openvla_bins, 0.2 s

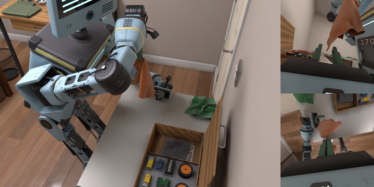R -1 -165 1168, 9 71 70, -28 69 -67, 2. L 77 8 1341, -36 17 -92, -91 -27 31, 34. Base. Camera 1096, -2 -73 -69

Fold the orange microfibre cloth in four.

128 128 128 128 128 128 0 125 129 120 128 128 128 78 128 128 128
